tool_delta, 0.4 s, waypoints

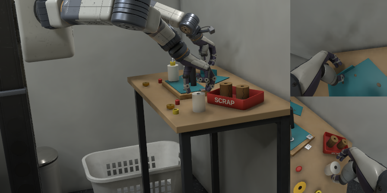R 152 459 1628, 0 100 1, 98 0 22, 56, tips 15 11 124, 24 82 126, 6 82 125, -10 40 66, -22 39 60. L 249 483 2123, 0 100 0, -67 0 -74, 30, tips 15 -24 124, 24 -69 126, 6 -69 125, -10 -40 66, -21 -39 59. Base. Camera 540, -2 28 96, 100 8 0

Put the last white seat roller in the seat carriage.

R499500527499499499501t500499500i500500500m500500500r500500500l500500499 L500500500500500500499t500501500i500500500m500500500l501500499 B500500500
